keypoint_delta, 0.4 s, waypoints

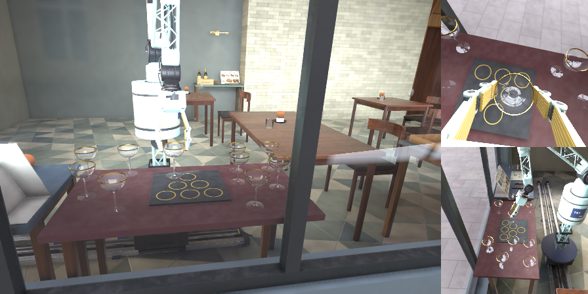R -195 378 1139, 9 91 -41, -97 -1 -23, 97. Base. Camera 1340, 1 31 95, 100 -3 0

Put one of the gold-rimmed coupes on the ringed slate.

R507527503498499507520502498 B500500500
